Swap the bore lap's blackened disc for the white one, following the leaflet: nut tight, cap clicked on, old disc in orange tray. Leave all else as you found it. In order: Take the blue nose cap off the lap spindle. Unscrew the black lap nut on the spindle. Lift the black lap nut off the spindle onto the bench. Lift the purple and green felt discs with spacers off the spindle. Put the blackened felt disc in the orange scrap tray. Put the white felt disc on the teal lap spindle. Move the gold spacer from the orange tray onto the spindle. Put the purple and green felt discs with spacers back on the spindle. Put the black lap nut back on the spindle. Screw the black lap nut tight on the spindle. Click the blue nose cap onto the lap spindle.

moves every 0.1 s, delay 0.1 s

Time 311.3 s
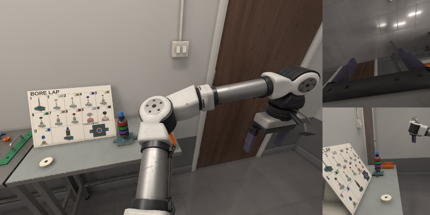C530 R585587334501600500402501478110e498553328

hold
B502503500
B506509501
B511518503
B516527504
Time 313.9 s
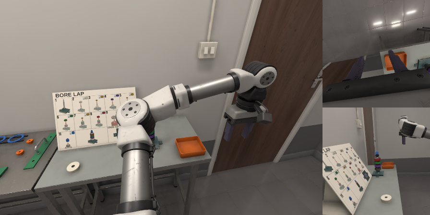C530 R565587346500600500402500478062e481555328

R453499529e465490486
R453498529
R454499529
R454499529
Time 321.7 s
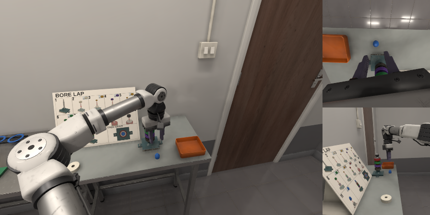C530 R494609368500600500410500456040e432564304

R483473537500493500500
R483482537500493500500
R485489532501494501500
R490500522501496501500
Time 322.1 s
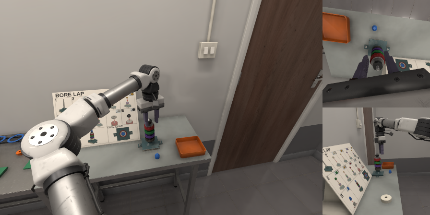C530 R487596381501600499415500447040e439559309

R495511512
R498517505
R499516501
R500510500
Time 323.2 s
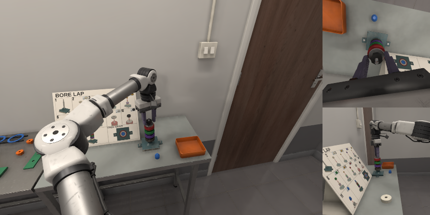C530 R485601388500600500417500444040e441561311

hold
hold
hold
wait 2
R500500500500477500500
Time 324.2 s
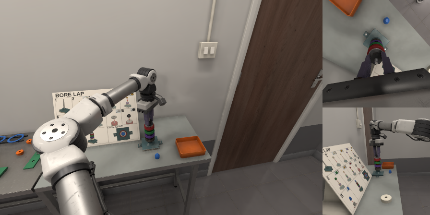C530 R485601388500600500464500407027e441559311

R500500500500446501500
R500500500500446501500
R500500500500445501500
R500500499500445501500
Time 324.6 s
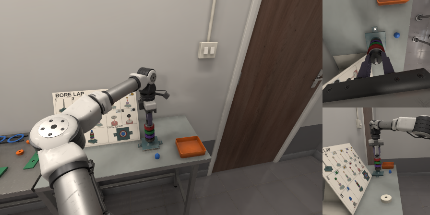C530 R485601388500600500542500409027e442556310

R500500499500445501500
R500500499499446501500
R500500499499446501500
R500500499499446501500e501498500
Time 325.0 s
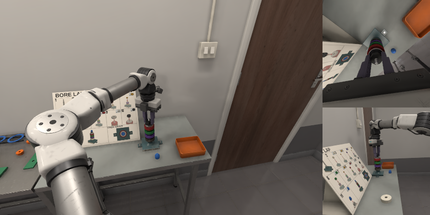C530 R485601388501600501594500467027e443552309

R500500499499445501500
R500500499499445501500e502497500
R500500499499445501500e500503501
R500500499499446501500
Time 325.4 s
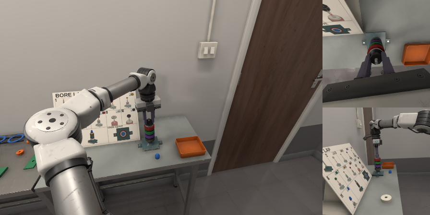C530 R484601388501600501589499545027e443551308

R500500499499446501500e502497500
R501500499499446501500e501503502
R501500499499445501500
R501500499499445501500e503497501
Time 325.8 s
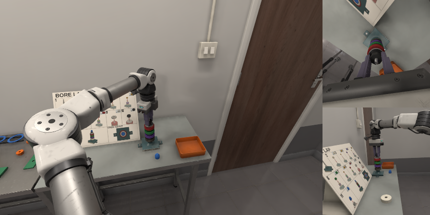C530 R484601388500600501531499595027e443551308

R501500499499446500500e500504503
R501500499499446500500
R501500500499449500500e503498502
R501500500499467500500
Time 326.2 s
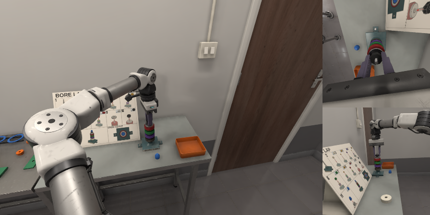C530 R484601388500600501453499588027e443551308

hold
hold
hold
R501500500499500500515
R501500500499500500510
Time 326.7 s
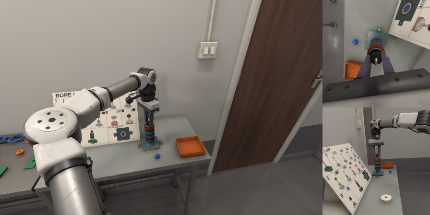C530 R484601388500600501437499578027e443550308

hold
hold
hold
hold
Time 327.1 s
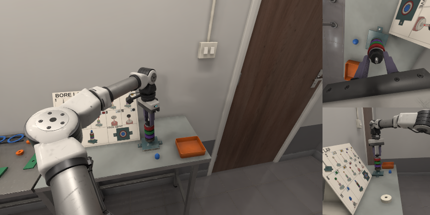C530 R485601388500600500437500578037e443550308

R500500500500512500500
R500500500500533500500
R500500500500548500500
R500500500500553499500
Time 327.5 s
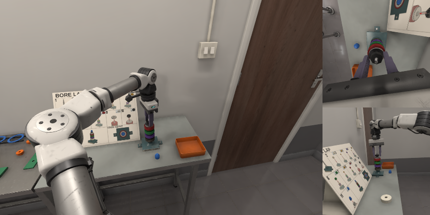C530 R485601388500600500464500593037e443551308

R500500500499553499500
R499500500500553500500
R500500500500554500500
R500500500500554500500
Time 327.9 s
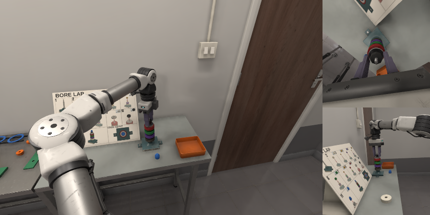C530 R485601388500600500540500592037e442555309

R500500500500554500500
R500500500500554499500
R500500500500553499500
R500500500500553500500
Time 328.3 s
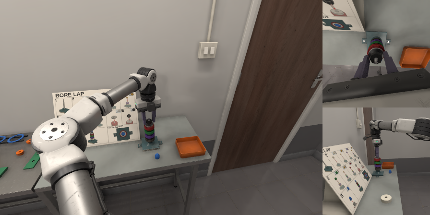C530 R484601388500600500593500536037e441559310

R501500500500554500500
R500500500500554500500
R500500500500553499500
R500500500500553499500
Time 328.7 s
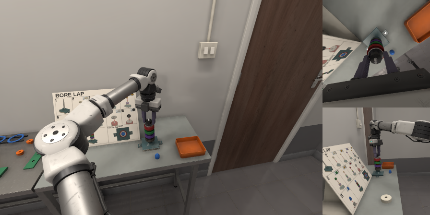C530 R485601388500600500592500460037e441561311

R500500500500553500500e501499501
R500500500500554500500
R500500500500554500500e501499501
R500501500500553500500
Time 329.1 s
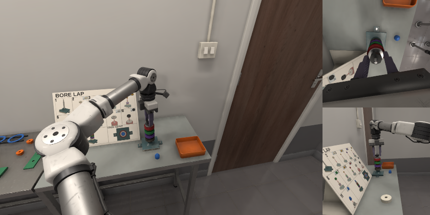C530 R485601388500600500536500407037e441562311

R500500500500553500500
R500500500499554499500e501500501
R500500500499554500500e502494500
R500500500500553500500
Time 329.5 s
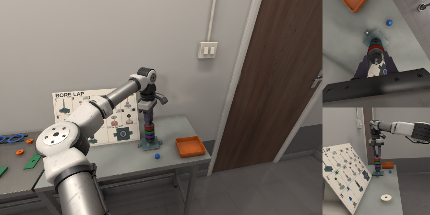C530 R485601388500600500460500408037e441563312

R500499500500553499500
R499500500500554499500
R500500500500554500500
R500500500500553500500
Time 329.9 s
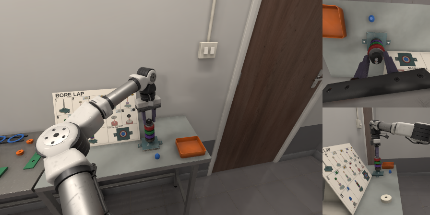C530 R484601388500600500407500464037e441564312

R500500500500542500500
R500500500500521500500
R500500500
hold
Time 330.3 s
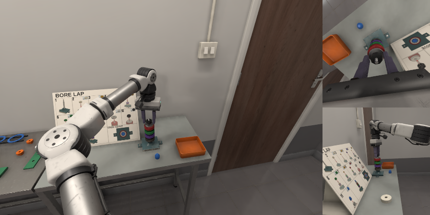C530 R485601388500600500401500511037e441565312

R500500500500500500463
hold
hold
hold
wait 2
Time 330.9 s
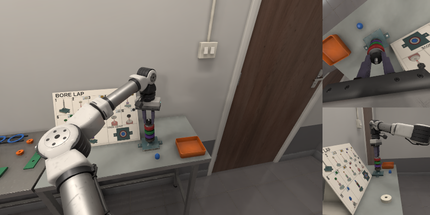C530 R484601388500600500401500511027e441565312

hold
hold
R501500500500487500500
R501500500500465500500
R500500500500449500500
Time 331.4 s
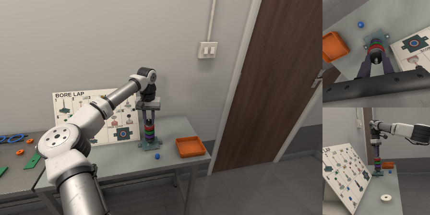C530 R484601388500600500400500497027e441565312

R500500500500444500500
R500500500500443501500
R500500500500443501500
R500500500500443501500
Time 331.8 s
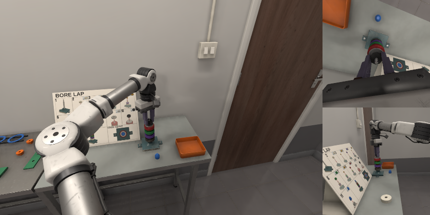C530 R485601388500600500434500425027e441563311

R500500500500443501500
R500500500500443501500
R500500500500443501500
R500500500499443501500
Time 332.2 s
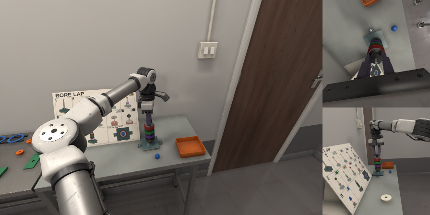C530 R485601388501600501511501401027e441560310

R500500500499443501500
R500500499499443501500
R500500499499443501500
R500500499499443501500
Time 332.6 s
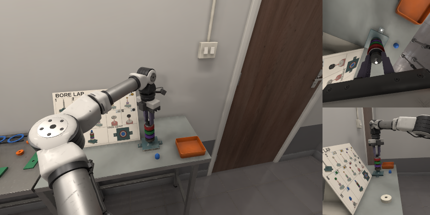C530 R485601388500600501581500441027e442556309

R500500499499443501500
R500500499499443501500
R500500499499443501500e502496499
R500500499499443501500e501500501
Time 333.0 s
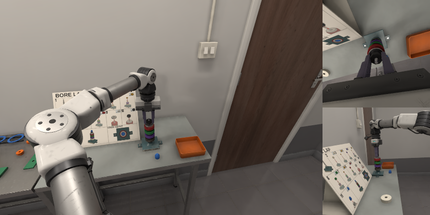C530 R485601388500600501598500521027e443551308

R500500499499442501500
R500500499499443501500e501502502
R500500499499443500500
R501500499499443500500e502498500
